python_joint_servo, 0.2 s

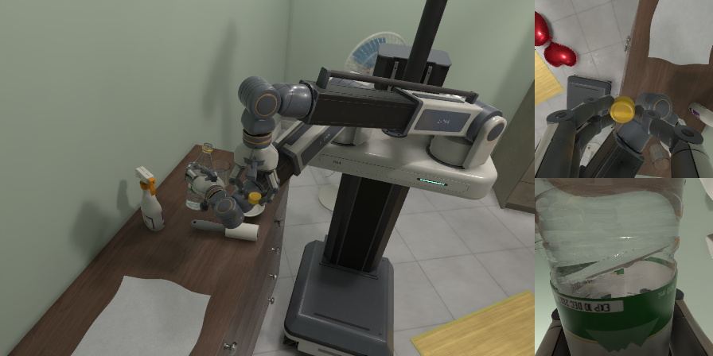R joints 30 68 92 -83 -101 40, 300 -587 199, -67 -74 -4, 70 -65 29, 0, tips 0 -8 141, 12 -1 141, -12 -1 140. L joints -48 104 263 0 -103 146, 494 -329 318, 0 -1 -100, 14 -99 1, 20, tips 0 19 144, 12 -19 146, -12 -16 146. Torso joints 712. Camera 1055 -155 832, -76 -20 -62, -29 96 5
right.servo_j([0.517, 1.188, 0.092, -1.448, -1.756, 0.699])
right.gripper.move(0.000)
right.move_thumb(0.000, -0.008, 0.141)
right.move_index(0.012, -0.001, 0.141)
right.move_middle(-0.012, -0.001, 0.140)
left.servo_j([-0.841, 1.810, 0.263, 0.007, -1.799, 2.550])
left.gripper.move(0.020)
left.move_thumb(0.000, 0.019, 0.144)
left.move_index(0.012, -0.019, 0.146)
left.move_middle(-0.012, -0.016, 0.146)
torso.move(0.712)

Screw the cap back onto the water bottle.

right.servo_j([0.402, 1.171, 0.093, -1.478, -1.767, 0.650])
right.move_thumb(0.000, 0.018, 0.125)
right.move_index(0.012, -0.017, 0.132)
right.move_middle(-0.012, -0.016, 0.132)
left.gripper.move(0.005)
left.move_thumb(0.000, -0.014, 0.127)
left.move_index(0.012, 0.012, 0.129)
left.move_middle(-0.012, 0.010, 0.132)
